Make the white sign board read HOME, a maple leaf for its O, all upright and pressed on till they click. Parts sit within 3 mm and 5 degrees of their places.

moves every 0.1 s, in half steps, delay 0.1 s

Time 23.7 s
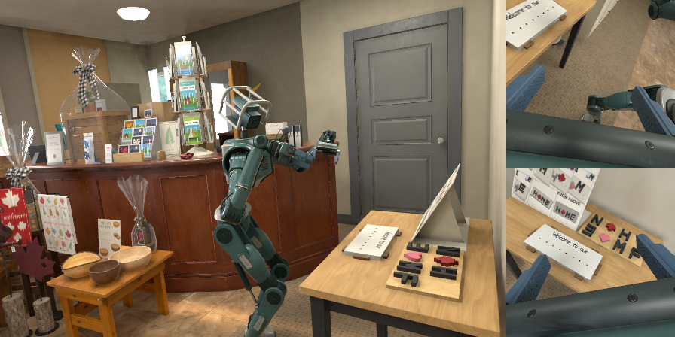C509 R553551583588544480499460408110e471591573 L590567695469552421405480523110e567582784

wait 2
B501498497
B503495494
B505492492
B506489490
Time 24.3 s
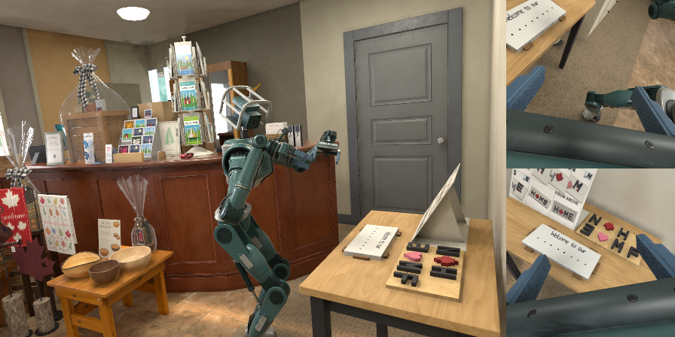C509 R552551580587544479498460408110e470591571 L591567691468552421405480525110e569582780

B507487487
B508485484
B510483481
B511480479
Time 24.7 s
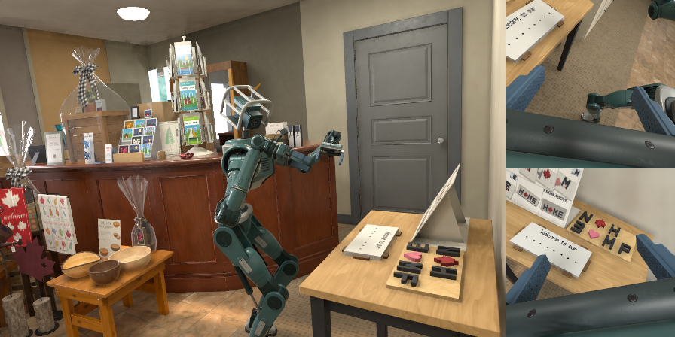C509 R549551570586544475494460409110e467591564 L593567679464552423407480529110e575582769

B512478476
B513476474
B514474472
B515472471
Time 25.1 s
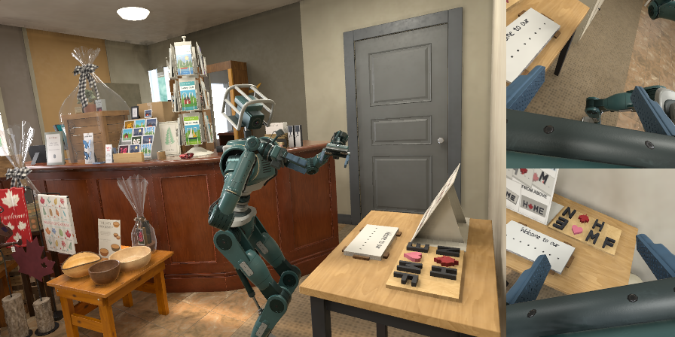C509 R542551553584544468487460409110e460591554 L594567660458552426409480536110e584582750

B516470469
B517469467
B518467464
B519465463
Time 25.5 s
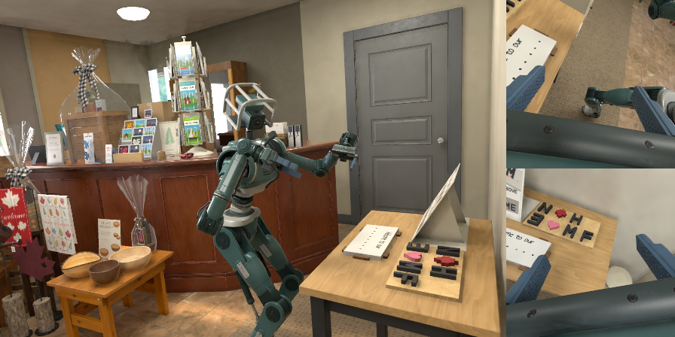C509 R532551533580544460478460411110e450591542 L594567633451552430413480545110e593582725

B519464462
B520463461
B520462460
B521461459
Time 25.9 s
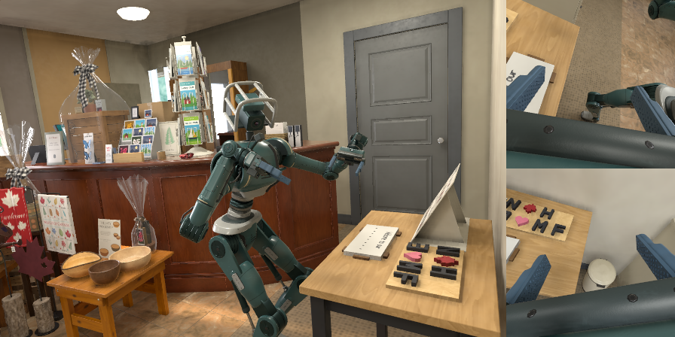C509 R517551510575544451467460414110e436591529 L591567603443552436419479555110e600582694

B521460458
B521459457
B521459456
B522459456
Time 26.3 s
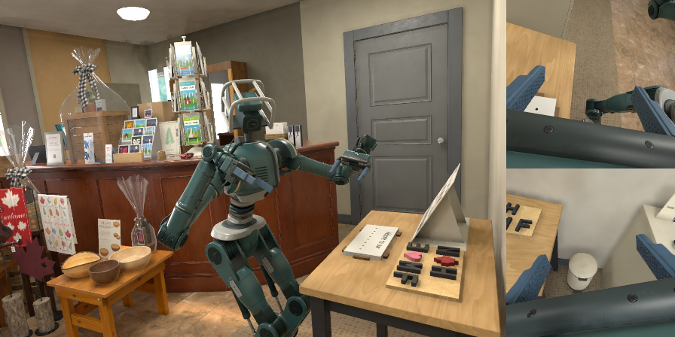C509 R497551488568544442456460419110e420591517 L582567570436552444427479565110e603582659

B522459457
B522459457
B521459457
B521460457
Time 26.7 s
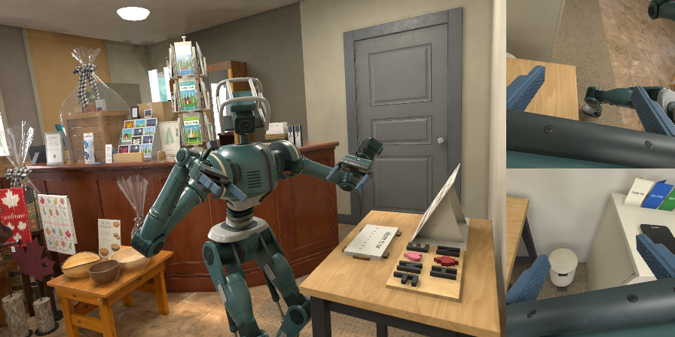C509 R475551468560544433446460426110e402591507 L570567538429552453436479574110e603582624

B521460458
B521461458
B520461459
B520463461
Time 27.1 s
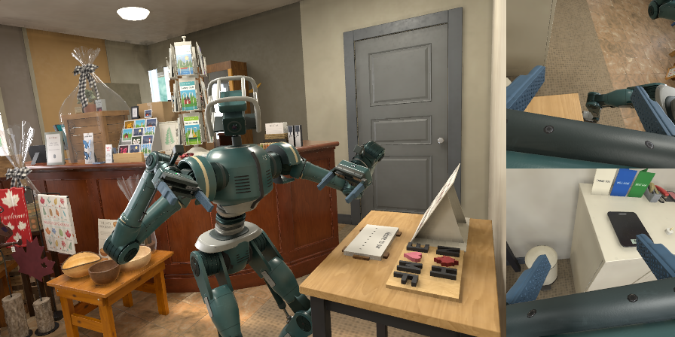C509 R451551452551544426437460433110e384591500 L554567509423552463446479582110e597582590

B520464462
B519465463
B518467464
B517469466
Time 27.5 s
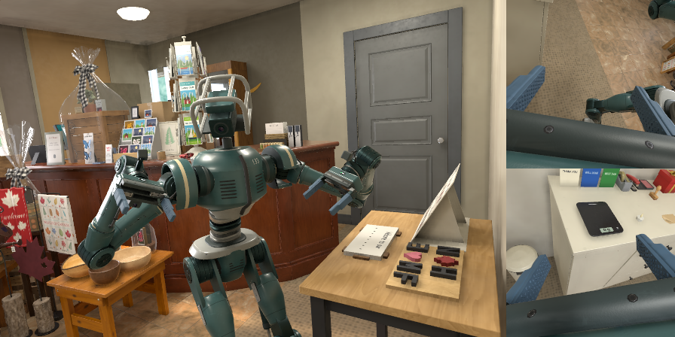C509 R428551440542544421430460441110e367591495 L537567485420552472456479587110e589582561

B516470468
B515471471
B514473473
B513476474
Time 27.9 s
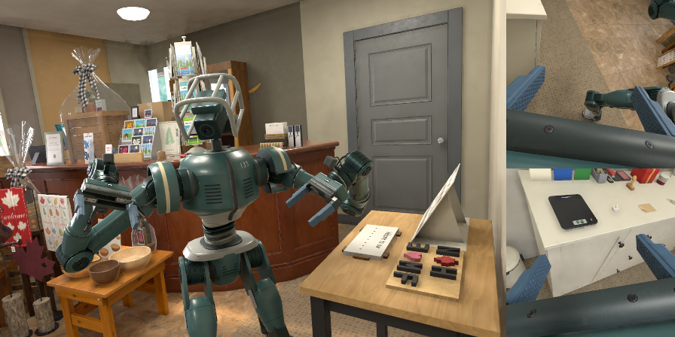C509 R408551432535544417425460447110e353591493 L521567467418552479464479591110e580582538

B512478476
B511481479
B510483481
B509485484
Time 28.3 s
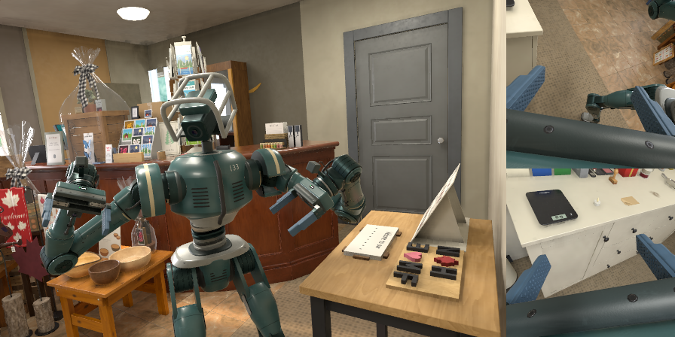C509 R394551428529544415422460452110e343591492 L509567456416552484470479593110e572582522

B507487486
B506489489
B504492491
B503495494
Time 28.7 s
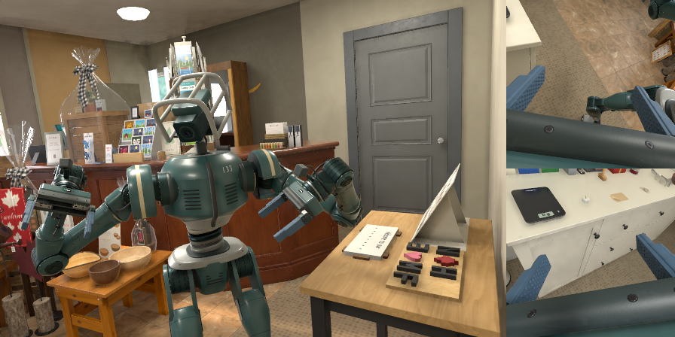C509 R386551426526544414420460455110e337591492 L502567450416552487473480594110e568582514

hold
hold
hold
hold
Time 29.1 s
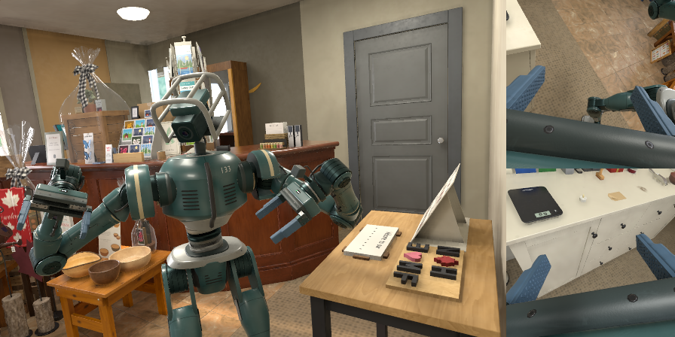C509 R386551426526544414420460455110e336591492 L501567449416552488474480594110e567582513

hold
L513506505502494498461
L531512510502486498500
L550518516505478497500
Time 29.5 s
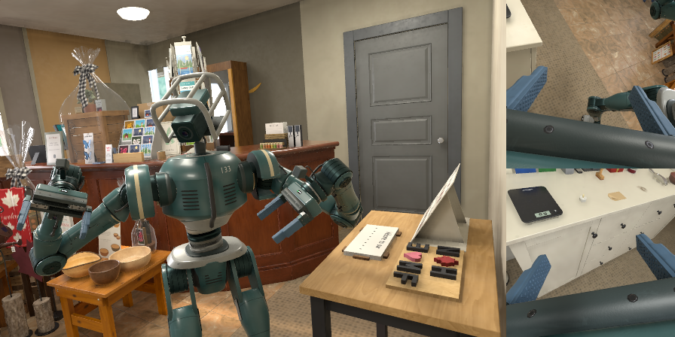C509 R385551426526544414420460455110e336591492 L503568450416553486470479593100e568582514

L563522521505470495500
L580528527507462495500
L594532529509458496500
L599536533509456494500
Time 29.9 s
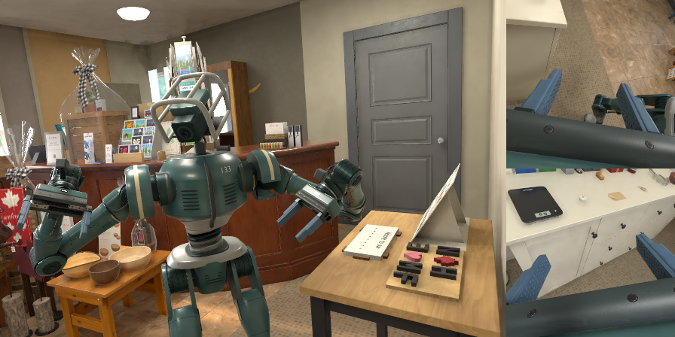C509 R386551426526544414420460455110e336591492 L521574455425557466445476580071e578582536

L601538533510454492500
L601538533509454494500
L599536535509456494500
L580528529509464496500
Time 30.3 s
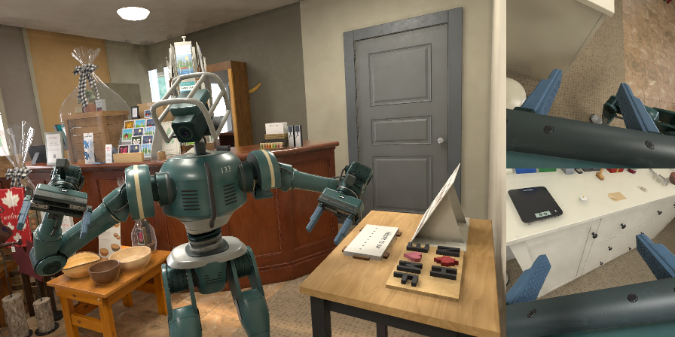C509 R386551426526544414420460455110e336591492 L540581462441563449423475558071e582574556

L559520522507474495500e503394566
L547520518505478497500e495352552
L549520518505478495500e487352536
L571524525507470493500e476380528
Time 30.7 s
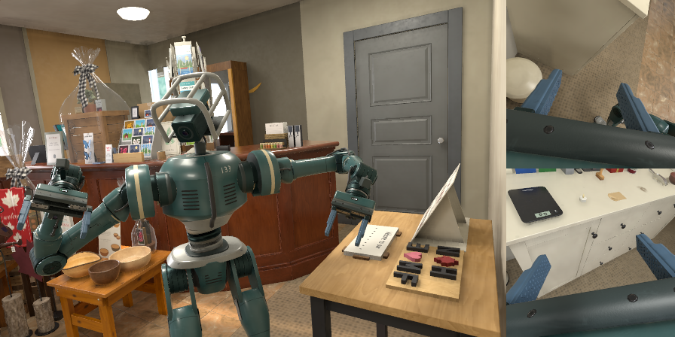C509 R385551426526544414420460456110e336591492 L553586467454567442412475540071e583550573

L592530531507460493500
L605534538509454494500
L606536542509454494500
L604538542510454492500
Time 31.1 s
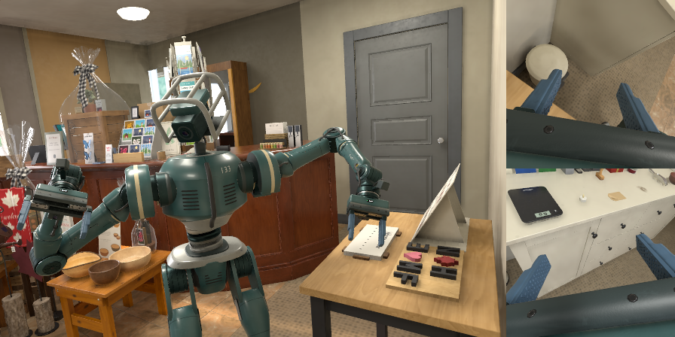C509 R385551426526544414420460456110e336591492 L573592474476572435403477511071e577529579

L604538542510454492500
L604536542512454492500
L603536544512454492500
L603536546510454492500
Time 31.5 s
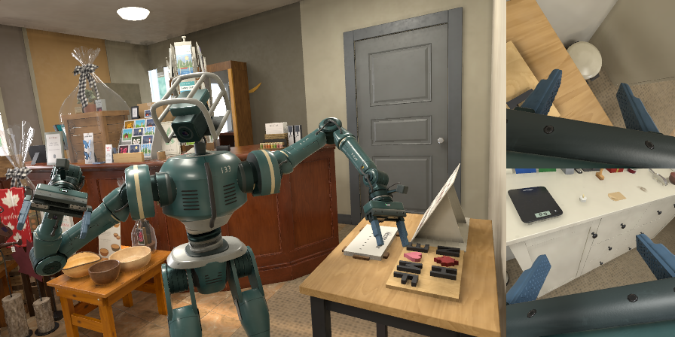C509 R385551426526544414420460456110e336591492 L598601484506578438405484471071e573518577

L603536546509454494500
L603534546509454494500
L603534547510454492500
L602534549510454492500
